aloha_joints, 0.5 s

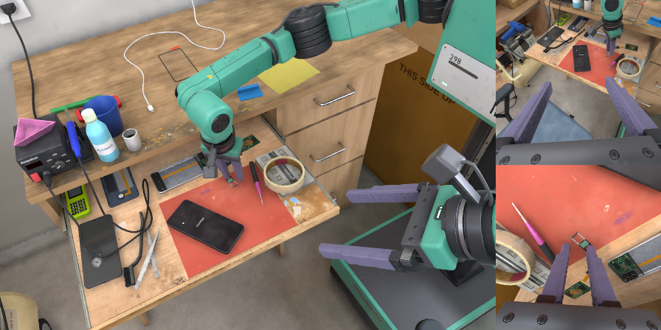R joints 67 36 -66 51 -116 95 -34, 515 -261 25, -14 -13 -98, 72 -69 -2, 24. L joints 44 55 -26 104 -85 69 -25, 491 89 273, 40 -70 -59, -85 -52 5, 80. Torso joints 689. Camera 690 277 686, -25 -62 -75, -89 45 -8
[0.772, 0.952, -0.461, 1.815, -1.483, 1.210, -0.439, 1.00, 1.170, 0.626, -1.159, 0.896, -2.018, 1.662, -0.593, 0.30, 0.689]

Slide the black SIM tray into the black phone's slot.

[0.772, 0.952, -0.461, 1.814, -1.483, 1.210, -0.440, 1.00, 1.140, 0.722, -1.174, 1.112, -2.035, 1.565, -1.271, 0.30, 0.689]
